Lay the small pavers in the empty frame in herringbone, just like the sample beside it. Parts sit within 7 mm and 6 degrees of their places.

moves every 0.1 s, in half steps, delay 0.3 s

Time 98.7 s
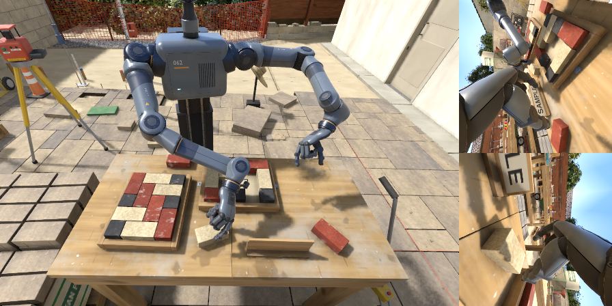C542 R490666340434570473527488404050t517501624i528592625m506544575r487541567e433611407 L583639393508581441599500514051t517500624i528408625m506456575r487460567e589577506

R500538500t500504500i500496500 L523500417499480504500
R500536500t500504500i500496500 L528498403499474504500
R498528498t500504500i500496500 L528498397497470504500
R500518500i500496500 L528506397497466504500e490528421
R500508500t500503500i500496500 L526518401497466504500e484526423
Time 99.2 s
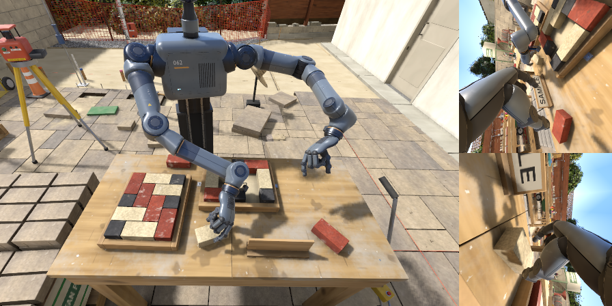C542 R489673340434570473528489405043t517506624i527587625m506544575r487541567e434613409 L588639379513581443597502525051t517500624i528408625m506456575r487460567e589585497

R500504500i500496500 L525536409495466503500e479530426
Rt500502500i500495500 L523556419495466503500
Rt500497500i500495500 L521570432496468501500
Rt500499500i500499500 L515574446496472501500
Rt500514499i499488498m500500499r500500499 L510570461496478501500
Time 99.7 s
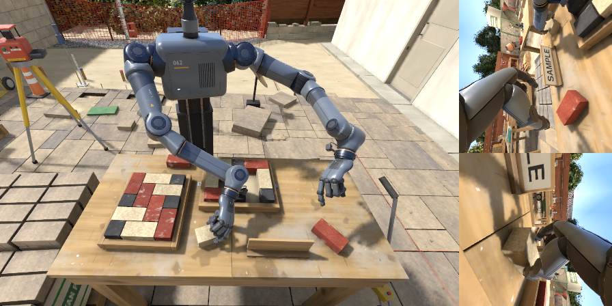C542 R489677340434570473528489405036t517509624i527581625m506544575r487541567e436614410 L595645353526581447585506552051t517500624i528408625m506456575r487460567e585593475

Rt501528496i498475494m500500497r500500497 L508560473496484499500
Rt502536493i497467490 L507546483498488500500
R500496502t503534493i497467490m500500497r500500497 L504530490498492500500
R500488502t504537491i497465488m500500497r500500497 L503518496
R500474502m500500497r500500497 L502510500500498500500
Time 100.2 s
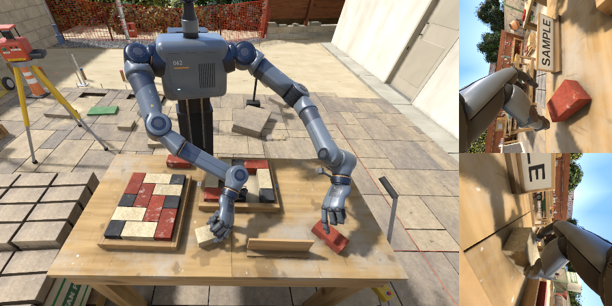C542 R489677339434570473528489405033t516511624i526578625m506544573r487541565e436614410 L598663341535580452573509568051t517500624i528408625m506456575r487460567e577603462

R503452505500492500500m500500497r500500497e470482475
R508432511500482500500 L500498502
R521418532500466500500t506536491m500500497r500501497
R538416555500454500500
R555434574500444500500t507536491m500500497r500501498
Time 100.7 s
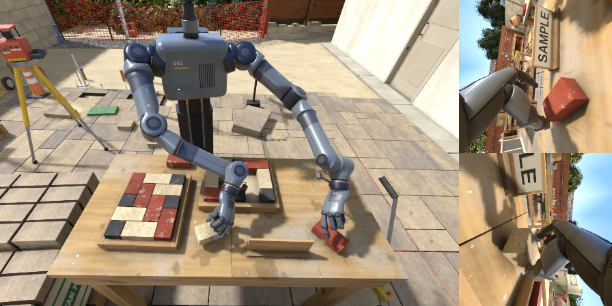C542 R490670340435570470532489406032t514512624i526577625m506544568r487541560e433613408 L599666340536580452571510570051t517500624i528408625m506456575r487460567e574605459

R565456587500440500500e464484484
R570478594500438500500m500501498r500501499e476484488
R570490592500436500500e483488491
R570496592500436500500e491490493
R570500592500440500500e499490494
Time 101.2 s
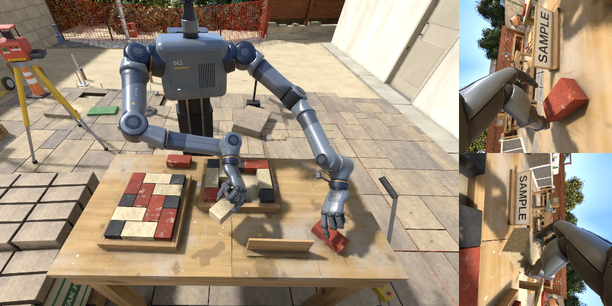C542 R504654356456570444571489431032t515512624i526577625m506544564r487542557e419608401 L599666340536580452571510570051t517500624i528408625m506456575r487460567e574605459

R565506585500446500500e509492497
R559512574502454500500e512496500
R546516556502466500500e514502502
R530518539500478498500e512504504
R517514521500488498500
